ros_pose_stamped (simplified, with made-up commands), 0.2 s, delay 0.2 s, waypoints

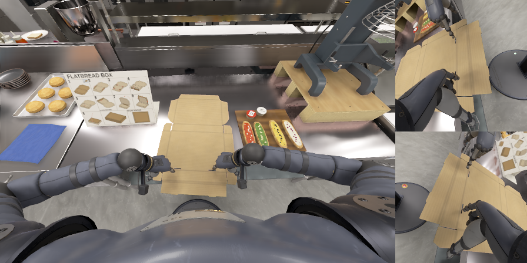R 296 -150 41, -10 -24 -97, 39 88 -26, 72, tips 15 -12 123, 15 106 123, 6 44 74, -10 40 66, -21 39 60. L 301 150 43, -9 24 -97, -33 91 26, 72, tips 15 12 123, 16 -106 124, 6 -44 75, -10 -40 66, -21 -39 60. Base. Head -4 57. Camera 120 -5 675, 54 -4 -84, -7 -100 0
right_pose: {position: {x: 0.2960, y: -0.1503, z: 0.0413}, orientation: {x: -0.203, y: -0.970, z: 0.128, w: 0.026}}
right_gripper: {position: 0.0721}
right_thumb: {thumb_x: 0.0151, thumb_y: -0.0123, thumb_z: 0.1230}
right_index: {index_x: 0.0149, index_y: 0.1056, index_z: 0.1233}
right_middle: {middle_x: 0.0059, middle_y: 0.0439, middle_z: 0.0741}
right_ring: {ring_x: -0.0099, ring_y: 0.0399, ring_z: 0.0663}
right_little: {little_x: -0.0214, little_y: 0.0391, little_z: 0.0596}
left_pose: {position: {x: 0.3008, y: 0.1496, z: 0.0430}, orientation: {x: 0.174, y: -0.976, z: -0.129, w: 0.021}}
left_gripper: {position: 0.0723}
left_thumb: {thumb_x: 0.0151, thumb_y: 0.0123, thumb_z: 0.1230}
left_index: {index_x: 0.0158, index_y: -0.1061, index_z: 0.1236}
left_middle: {middle_x: 0.0061, middle_y: -0.0439, middle_z: 0.0747}
left_ring: {ring_x: -0.0097, ring_y: -0.0403, ring_z: 0.0664}
left_little: {little_x: -0.0214, little_y: -0.0394, little_z: 0.0598}
base: {forward: 0.0000, left: 0.0000, turn_left: 0.000}
head: {pan: -0.071, tilt: 0.994}

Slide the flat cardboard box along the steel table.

right_pose: {position: {x: 0.2960, y: -0.1466, z: 0.0375}, orientation: {x: -0.206, y: -0.970, z: 0.129, w: 0.027}}
right_gripper: {position: 0.0717}
right_thumb: {thumb_x: 0.0149, thumb_y: -0.0120, thumb_z: 0.1231}
right_index: {index_x: 0.0148, index_y: 0.1057, index_z: 0.1233}
right_middle: {middle_x: 0.0059, middle_y: 0.0439, middle_z: 0.0740}
right_ring: {ring_x: -0.0100, ring_y: 0.0404, ring_z: 0.0668}
right_little: {little_x: -0.0209, little_y: 0.0394, little_z: 0.0597}
left_pose: {position: {x: 0.3148, y: 0.1386, z: 0.0382}, orientation: {x: 0.180, y: -0.975, z: -0.127, w: 0.023}}
left_gripper: {position: 0.0710}
left_thumb: {thumb_x: 0.0151, thumb_y: 0.0120, thumb_z: 0.1231}
left_index: {index_x: 0.0156, index_y: -0.1056, index_z: 0.1240}
left_middle: {middle_x: 0.0061, middle_y: -0.0432, middle_z: 0.0748}
left_ring: {ring_x: -0.0098, ring_y: -0.0404, ring_z: 0.0664}
left_little: {little_x: -0.0212, little_y: -0.0395, little_z: 0.0598}
base: {forward: -0.0002, left: 0.0000, turn_left: 0.001}
